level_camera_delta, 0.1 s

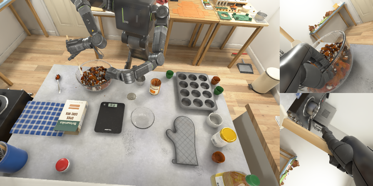R -419 552 727, -76 22 60, -61 7 -79, 0, tips 65 98 76, 23 43 57, 5 44 53, -13 42 46, -29 39 44. L -174 762 673, -34 91 24, 74 42 -52, 0, tips 17 -39 124, 21 -54 125, 5 -49 125, -12 -46 122, -26 -50 109. Base. Camera 865, 3 82 57, 100 -4 0

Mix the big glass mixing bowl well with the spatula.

R501545500500499505500t500498503i501502499m500502500r500501500l500500498 L498499501500500501500t497465480i498523488m500510494r500502499l500501500 B500500500
